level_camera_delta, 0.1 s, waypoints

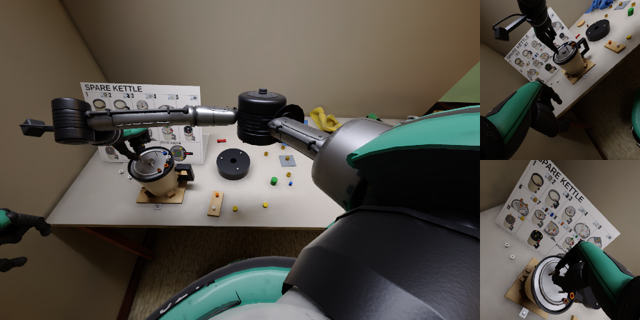R -296 384 333, 0 100 0, -5 0 100, 3, tips 15 32 124, 16 56 126, 6 46 63, -11 43 56, -22 42 51. L -395 370 78, 0 100 0, -16 0 -99, 22, tips 15 -21 124, 15 -73 126, 7 -43 74, -10 -40 66, -22 -39 59. Base. Head -32 48. Camera 567, 2 77 63, 100 -3 0

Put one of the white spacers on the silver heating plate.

R500514500500500500497t501511497i502490496m500499501r500499500l500500500 L500500500500500500499t500500500i500500500m500500500r500500500l500500500 B500500500 E503499
